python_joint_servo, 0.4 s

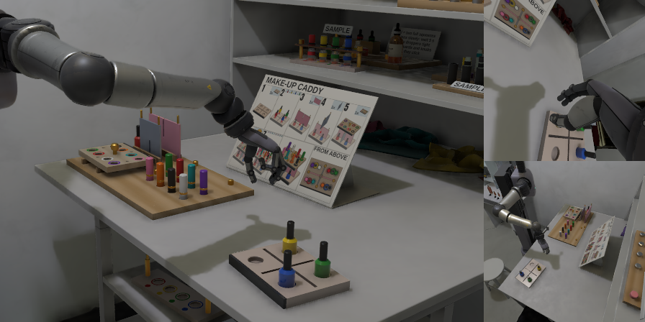R joints 97 120 70 106 -130 -56 57, 281 -587 904, -3 -2 -100, 54 -84 0, 26, tips 12 20 104, 20 59 106, 6 59 106, -8 34 55. Torso joints 796. Base. Camera -838 -1145 1327, 84 46 -30, 48 -88 2
arm.servo_j([1.695, 2.101, 1.229, 1.846, -2.265, -0.971, 0.988])
arm.gripper.move(0.026)
arm.move_thumb(0.012, 0.020, 0.104)
arm.move_index(0.020, 0.059, 0.106)
arm.move_middle(0.006, 0.059, 0.106)
arm.move_ring(-0.008, 0.034, 0.055)
torso.move(0.796)
base.move(0.000, 0.000, 0.000)

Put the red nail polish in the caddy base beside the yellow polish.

arm.servo_j([1.693, 1.996, 1.283, 2.102, -2.286, -1.106, 1.010])
